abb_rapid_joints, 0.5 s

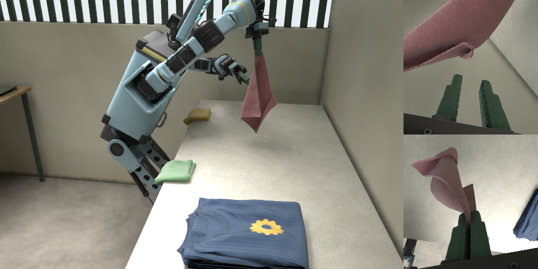R joints 161 14 -97 70 111 -115 17, 515 -128 1241, 14 -28 -95, 57 -76 31, 3. L joints 89 54 -59 135 47 -35 -91, 481 60 1063, 55 -81 -21, 39 48 -79, 24. Torso joints 385. Base. Camera 454 -1663 1540, -11 90 -41, 99 12 0
T_ROB_R: MoveAbsJ [160.6,14.4,-97.2,70.3,110.6,-115.4,16.7], vmax, fine, tool0;
T_ROB_R: g_MoveTo 3.0;
T_ROB_L: MoveAbsJ [89.4,54.2,-58.9,135.4,47.0,-34.8,-91.2], vmax, fine, tool0;
T_ROB_L: g_MoveTo 23.8;
Set_torso [384.5];
Set_base [0.0,0.0,0.0];

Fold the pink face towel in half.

T_ROB_R: MoveAbsJ [160.4,14.2,-97.3,69.3,110.7,-115.6,17.9], vmax, fine, tool0;
T_ROB_R: g_MoveTo 0.0;
T_ROB_L: MoveAbsJ [90.0,52.3,-59.6,135.4,43.7,-36.4,-92.8], vmax, fine, tool0;
Set_base [-0.1,0.0,0.0];
